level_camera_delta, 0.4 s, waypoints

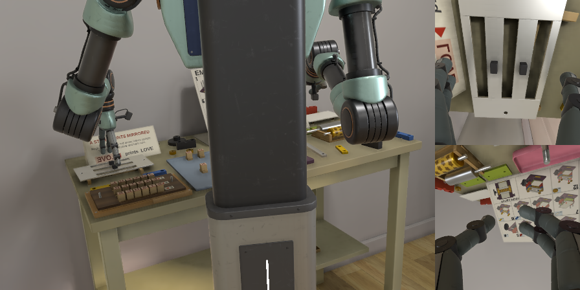R 256 274 1378, -5 58 81, -100 -1 -6, 29, tips 0 -24 146, 12 22 147, -12 22 147. L -366 423 1320, 0 100 0, 45 0 -89, 126, tips 0 75 146, 12 -74 147, -12 -74 147. Base. Camera 479, -2 30 95, 100 7 0

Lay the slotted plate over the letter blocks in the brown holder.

R500500500500500500501t500500500i500500500m500500500 L500530499t500500500i500500500m500500500 B500500500
